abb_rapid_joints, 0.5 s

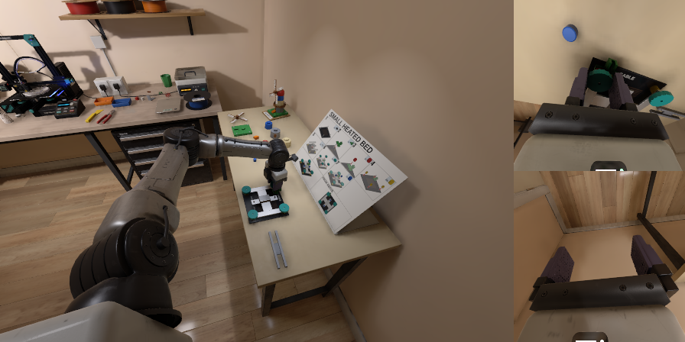R joints 69 38 -78 134 77 -101 92, 351 -121 937, 0 0 -100, -1 100 0, 94. L joints 28 79 -43 91 80 -76 -164, 419 583 840, 0 0 -100, 14 -99 0, 37. Torso joints 388. Base. Head 73 45. Camera 184 78 1461, 21 68 -70, 96 -29 0
T_ROB_R: MoveAbsJ [68.6,38.4,-77.8,133.8,76.8,-100.6,91.8], vmax, fine, tool0;
T_ROB_R: g_MoveTo 94.0;
T_ROB_L: MoveAbsJ [28.2,79.0,-42.8,90.5,80.2,-76.2,-164.0], vmax, fine, tool0;
T_ROB_L: g_MoveTo 36.8;
Set_torso [388.5];
Set_base [0.0,0.0,0.0];
Set_head [72.9,44.7];

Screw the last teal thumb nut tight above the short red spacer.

T_ROB_L: MoveAbsJ [28.1,78.9,-42.9,90.5,80.1,-76.1,-164.0], vmax, fine, tool0;
T_ROB_L: g_MoveTo 51.8;
Set_base [-0.1,0.0,0.0];
